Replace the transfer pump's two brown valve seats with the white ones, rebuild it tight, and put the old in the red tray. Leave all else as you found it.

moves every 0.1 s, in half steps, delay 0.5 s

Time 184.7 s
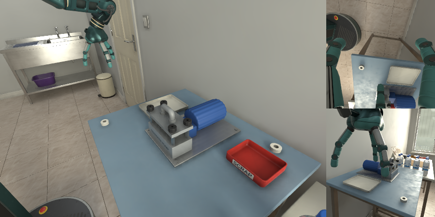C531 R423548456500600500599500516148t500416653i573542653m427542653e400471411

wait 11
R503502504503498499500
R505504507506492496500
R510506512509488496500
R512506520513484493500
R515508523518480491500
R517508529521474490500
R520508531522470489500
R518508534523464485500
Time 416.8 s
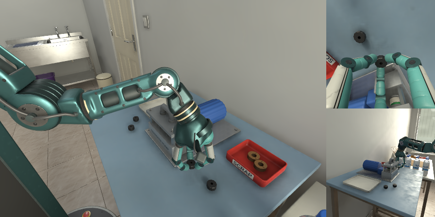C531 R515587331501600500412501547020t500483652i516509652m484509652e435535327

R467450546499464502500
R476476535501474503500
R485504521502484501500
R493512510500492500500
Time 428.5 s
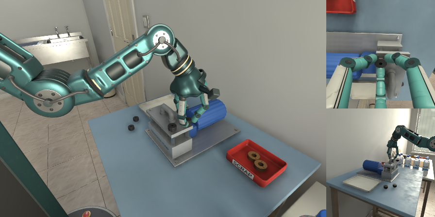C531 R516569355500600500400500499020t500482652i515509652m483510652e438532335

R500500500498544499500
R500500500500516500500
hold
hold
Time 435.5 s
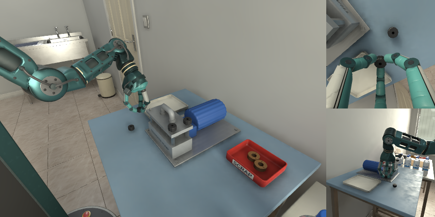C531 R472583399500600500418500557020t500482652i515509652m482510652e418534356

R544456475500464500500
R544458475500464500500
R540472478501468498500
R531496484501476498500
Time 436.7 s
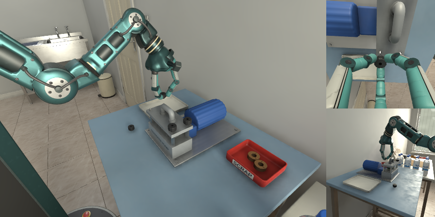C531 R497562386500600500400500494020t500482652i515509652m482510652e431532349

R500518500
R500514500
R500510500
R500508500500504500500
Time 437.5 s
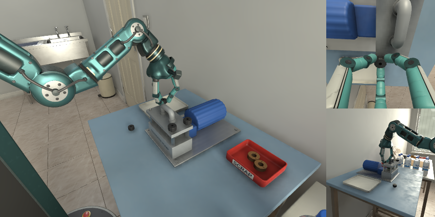C531 R497568386500600500400500494020t500482652i515509652m482510652e430533348

R500500500500576500500m509493495
R500500500500572500500m509493495
R500500500500544500500m509493495
Rm509493495
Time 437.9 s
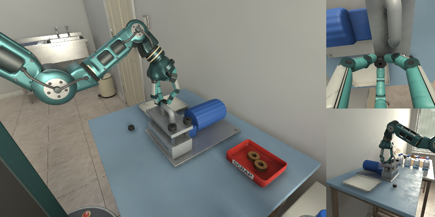C531 R497569386500600500402500518020t500482653i515509652m482510652e430532350

Rm509493495
Rm509493495
Rt500506498i493496497m507495497
Rt500502499i498499499m502498499
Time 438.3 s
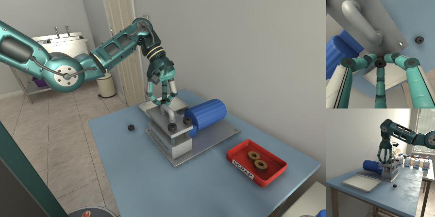C531 R497569386500600500427500568020t500482652i515509652m483510652e435526356

Rt500499500i501500500m499500500
Rt500499500i501501500m499501500
Rt500498500i502501500m499501500
Rt500498500i502501500m498501500
Rt500494500i506503500m495503500
Rt500494500i506503500
Rm497502500
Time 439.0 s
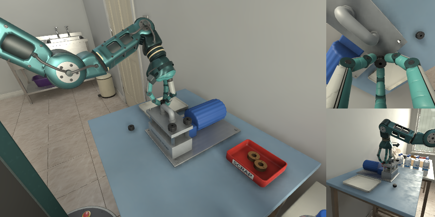C531 R497569386500600500431500572023t500481653i516509653m481511653e435525357

hold
R500496500
R500484500
R493470501
R468470502
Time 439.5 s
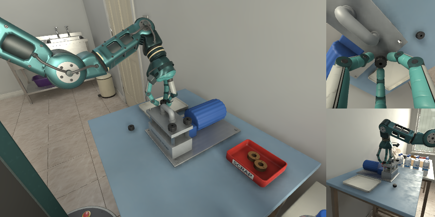C531 R497569386500600500431500572035t500475653i522512653m477513653e435525357

R440480503
R421504505499490502500
R412526505499482502500
R410538505500482500500
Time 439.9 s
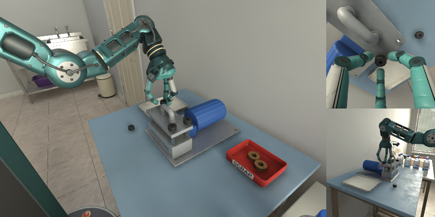C531 R497567386500600500431500572037t500474653i523513653m476514653e435525357

R414544506500488500500
R426554505499500502500
R442564504499508502500
R462568503500516500500
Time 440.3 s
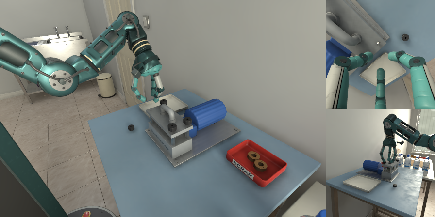C531 R483565387500600500427500569037t500474653i523513653m476514653e429530356

R479566501502520501500
R491556500
R496546500500504500500
R497528501
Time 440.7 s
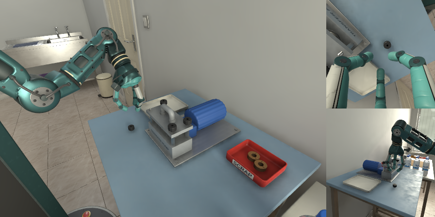C531 R466576388500600500424500565037t500474653i523513653m476514653e415538350

hold
hold
hold
hold
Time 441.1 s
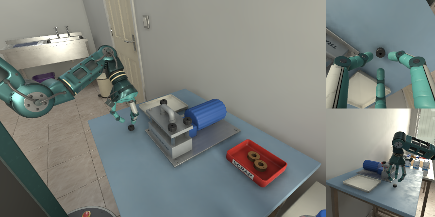C531 R461589388500600500431500572037t500474653i523513653m476514653e411540347

R501516498
R502530496
R501532498
R500526500
R500514500
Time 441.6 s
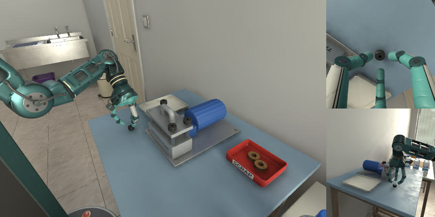C531 R461592388501600500431500573037t500474653i523513653m476514653e411541347

hold
hold
Rt500504500i497498500m503498500
R500500500499500502500t500506500i495497500m505497500
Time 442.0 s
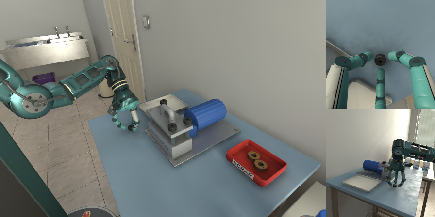C531 R461597388500600500431500573037t500474653i523513653m476514653e411541347

Rt500506500
Rt500506500i495497500m505497500
Rt500506500i495497500m505497500
Rt500506500i495497500m505497500
Rt500502499i498499499m502499499
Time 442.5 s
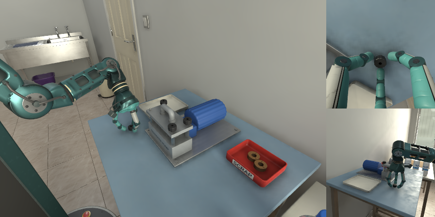C531 R461598388500600500431500573034t500475653i522513653m477513653e411541347

Rt500506497i493496496m507496496
Rt500510495i487493493m513493493
Rt500512494i485492492m515491492
R500496500
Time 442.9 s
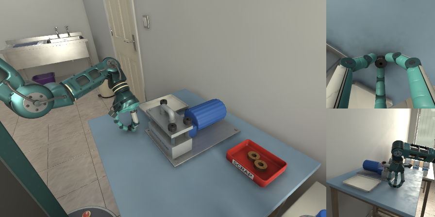C531 R461598388500600500431500573022t500482653i517510653m482510653e411541347

R501480498
R503460499500498500500
R508434497500492500500
R516416495500484500500
R525420490500474500500
